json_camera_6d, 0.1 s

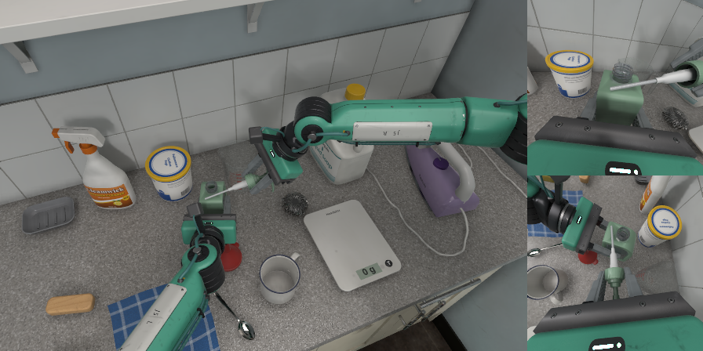R -26 12 788, -57 54 62, -42 -84 35, 34. L -116 62 839, -2 -54 84, 100 -1 2, 51. Camera 1717, 3 -63 -78
{"right": {"position": [-0.026, 0.012, 0.788], "rotation": [-0.711, 0.059, -0.701, -0.418, -0.837, 0.353], "gripper": 0.034}, "left": {"position": [-0.116, 0.062, 0.839], "rotation": [0.000, -0.842, -0.540, 1.000, -0.011, 0.018], "gripper": 0.051}}

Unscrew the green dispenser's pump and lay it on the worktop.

{"right": {"position": [-0.040, 0.029, 0.824], "rotation": [-0.722, -0.259, -0.641, -0.183, -0.822, 0.539], "gripper": 0.023}, "left": {"position": [-0.173, 0.061, 0.836], "rotation": [-0.020, -0.839, -0.544, 0.993, -0.080, 0.086], "gripper": 0.041}}
